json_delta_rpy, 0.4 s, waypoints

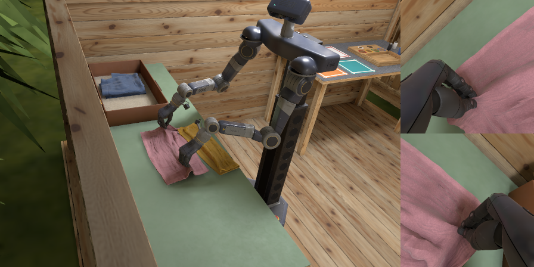R 560 -223 59, 0 0 -100, 100 -3 0, 0, tips 14 48 122, 22 47 124, 3 52 126, -12 47 122, -28 49 109. L 578 102 61, 0 0 -100, -100 3 0, 0, tips 15 -38 125, 22 -52 126, 6 -51 125, -12 -47 121, -28 -49 110. Base. Camera 1168 1273 1165, -40 -71 -58, -90 43 9

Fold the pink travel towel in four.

{"right": {"position": {"x": -13.7, "y": -0.3, "z": 32.0}, "rotation": {"roll": 0.1, "pitch": 0.2, "yaw": 0.5}, "thumb": {"thumb_x": 8.2, "thumb_y": 36.2, "thumb_z": -25.1}, "index": {"index_x": -4.5, "index_y": -23.0, "index_z": -13.7}, "middle": {"middle_x": 3.0, "middle_y": -14.8, "middle_z": -8.3}, "ring": {"ring_x": 0.0, "ring_y": 0.8, "ring_z": 0.0}, "little": {"little_x": 0.1, "little_y": 0.7, "little_z": 0.0}}, "left": {"position": {"x": -14.1, "y": 1.2, "z": 31.2}, "rotation": {"roll": 0.1, "pitch": 0.1, "yaw": 0.5}, "thumb": {"thumb_x": 7.0, "thumb_y": -48.9, "thumb_z": -30.9}, "index": {"index_x": -4.2, "index_y": 28.5, "index_z": -15.4}, "middle": {"middle_x": -1.1, "middle_y": 13.4, "middle_z": -7.3}, "ring": {"ring_x": 0.0, "ring_y": 0.1, "ring_z": 0.0}, "little": {"little_x": 0.4, "little_y": -0.4, "little_z": 0.0}}}
